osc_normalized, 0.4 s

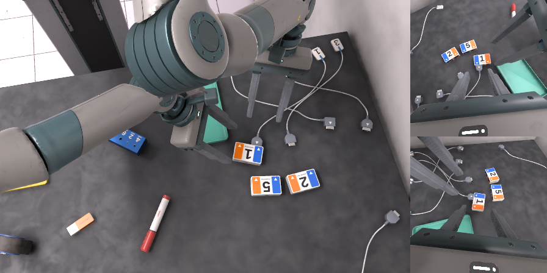R 485 197 875, 33 47 -82, 81 -58 0, 74. L 464 300 901, 41 -28 -87, -58 -82 -1, 56. Base. Camera 709 33 1698, -30 14 -94, 42 91 0

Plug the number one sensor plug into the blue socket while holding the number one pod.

[-0.034, -0.047, 0.083, 0.000, 0.000, 0.000, -0.16, -0.002, 0.003, 0.007, 0.000, 0.000, 0.000, 0.13, 0.000, 0.000, 0.000]
